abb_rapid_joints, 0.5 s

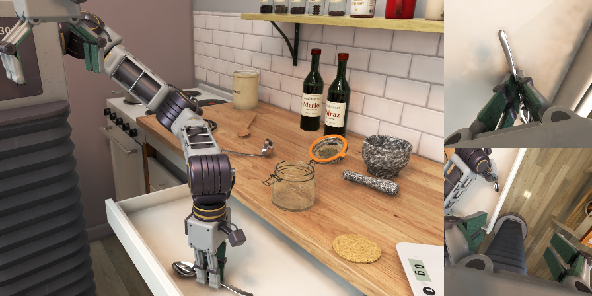R joints 116 20 -91 90 -66 97 -108, 508 19 1307, 0 0 -100, 0 -100 0, 112. L joints 47 28 -50 74 50 -93 54, 648 213 891, 0 0 -100, 37 -93 0, 7. Torso joints 455. Camera 1140 -193 1421, -70 62 -36, 67 75 0
T_ROB_R: MoveAbsJ [115.7,20.2,-91.2,90.4,-65.9,97.3,-108.4], vmax, fine, tool0;
T_ROB_R: g_MoveTo 111.9;
T_ROB_L: MoveAbsJ [47.2,28.2,-50.4,74.3,50.3,-92.9,53.6], vmax, fine, tool0;
T_ROB_L: g_MoveTo 7.0;
Set_torso [455.3];

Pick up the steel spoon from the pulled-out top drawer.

T_ROB_L: MoveAbsJ [47.7,30.0,-50.6,77.1,51.7,-94.3,48.4], vmax, fine, tool0;
T_ROB_L: g_MoveTo 0.0;
